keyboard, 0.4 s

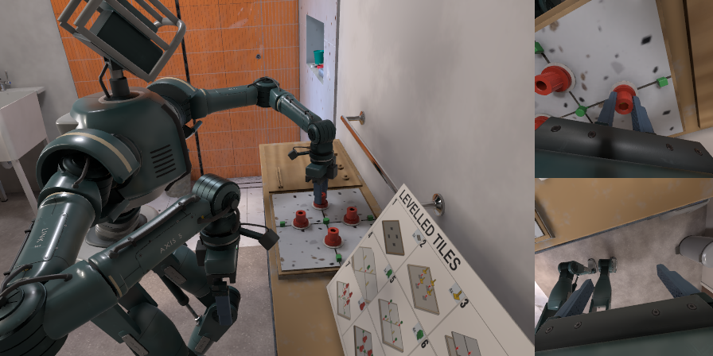R -98 506 520, -1 100 0, 1 0 -100, 110. L 131 581 975, 0 100 0, 54 0 84, 25. Base. Camera 635, -2 46 89, 100 5 0

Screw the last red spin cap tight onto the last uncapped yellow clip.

L> f1 z12
